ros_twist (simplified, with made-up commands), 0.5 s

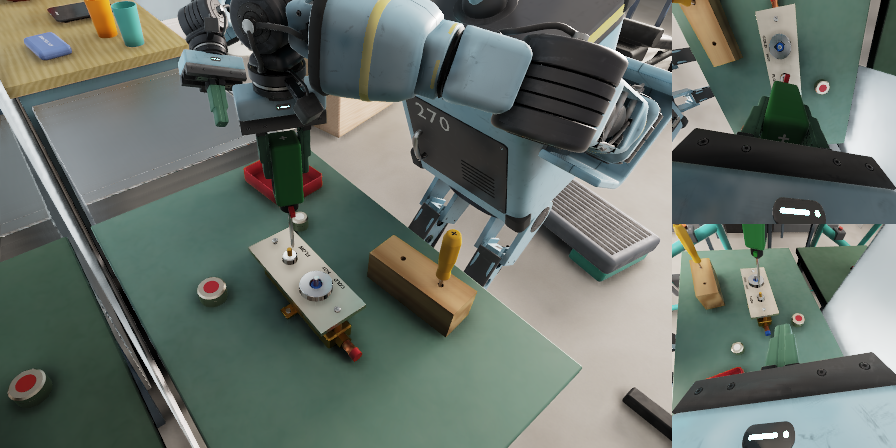R 493 -225 1099, 31 77 -55, 94 -15 31, 0. L 505 12 1140, -1 0 -100, 93 -37 -1, 42. Base. Camera 767 456 1517, -45 -56 -69, -79 61 2

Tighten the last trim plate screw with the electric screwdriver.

right_twist: {linear: {x: 0.000, y: 0.000, z: 0.000}, angular: {x: 0.00, y: 0.00, z: 0.00}}
right_gripper: {position: 0.000}
left_twist: {linear: {x: 0.003, y: -0.117, z: -0.026}, angular: {x: 0.00, y: 0.00, z: 0.00}}
left_gripper: {position: 0.030}
cmd_vel: {linear: {x: 0.000, y: 0.000}, angular: {z: 0.000}}
